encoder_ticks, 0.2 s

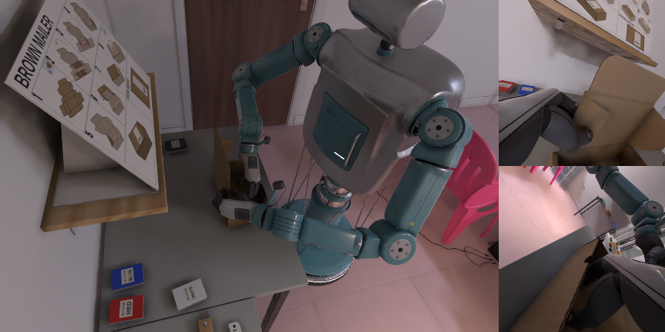R joints 49 37 -70 113 43 -52 -13, 431 -49 18, 28 -2 -96, 20 98 4, 57, tips 12 11 124, 20 81 125, 4 84 125. L joints 37 24 -34 94 74 -44 33, 531 10 132, -18 -87 -45, -98 20 0, 5, tips 16 -36 122, 21 -55 124, 4 -56 124. Torso joints 280. Base. Camera 776 473 822, -38 -56 -73, -87 48 9
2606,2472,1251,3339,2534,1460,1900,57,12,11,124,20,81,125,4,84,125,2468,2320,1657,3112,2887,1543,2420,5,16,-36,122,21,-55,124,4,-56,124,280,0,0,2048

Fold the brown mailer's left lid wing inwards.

2600,2472,1248,3325,2535,1470,1894,59,15,10,124,21,83,125,4,84,125,2470,2320,1658,3109,2891,1542,2416,0,15,-39,122,21,-51,123,4,-55,123,279,0,0,2048
